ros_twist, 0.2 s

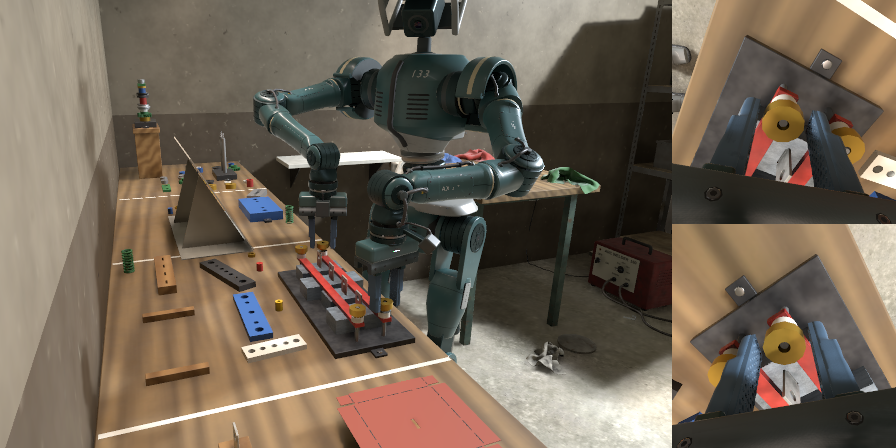R 423 22 933, 1 0 -100, -71 70 -1, 37. L 558 330 932, 0 -1 -100, 99 -16 0, 37. Base. Camera 1218 864 1344, -67 -68 -30, -71 70 1

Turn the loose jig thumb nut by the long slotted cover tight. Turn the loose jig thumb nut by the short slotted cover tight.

right_twist: {linear: {x: 0.000, y: 0.000, z: 0.000}, angular: {x: 0.00, y: 0.00, z: -0.32}}
right_gripper: {position: 0.000}
left_twist: {linear: {x: 0.000, y: 0.000, z: 0.000}, angular: {x: 0.00, y: 0.00, z: -0.30}}
left_gripper: {position: 0.000}
cmd_vel: {linear: {x: 0.000, y: 0.000}, angular: {z: 0.00}}
